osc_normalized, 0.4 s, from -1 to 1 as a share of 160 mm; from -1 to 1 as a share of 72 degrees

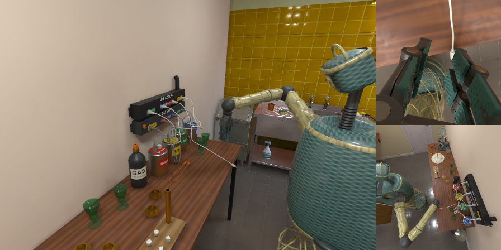R 592 -379 228, 3 0 -100, -55 -84 -1, 30. Base. Camera 335 908 804, 36 -86 -35, -92 -39 1

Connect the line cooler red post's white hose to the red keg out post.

[-0.250, -0.034, -0.458, 0.022, 0.080, 0.258, 0.46, 0.000, 0.000, 0.000]
